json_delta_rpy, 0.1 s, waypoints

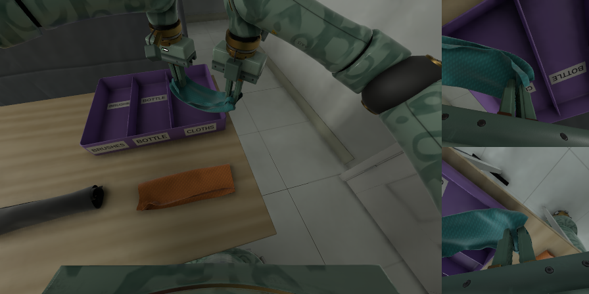R 566 -32 125, 3 9 -100, -41 -91 -10, 11. L 641 123 122, 8 1 -100, 40 91 4, 4. Base. Head 0 57. Camera 220 0 401, 54 0 -84, 0 -100 0

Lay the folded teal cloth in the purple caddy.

{"right": {"position": {"x": 0.7, "y": 32.1, "z": -0.4}, "rotation": {"roll": 1.3, "pitch": 0.2, "yaw": -11.3}, "grip": 0.05}, "left": {"position": {"x": 31.9, "y": 15.9, "z": 1.0}, "rotation": {"roll": 1.7, "pitch": -2.7, "yaw": -11.4}, "grip": 0.00}, "base": {"forward": -0.1, "left": 0.4, "turn_left": 0.0}, "head": {"pan": -0.2, "tilt": 0.0}}
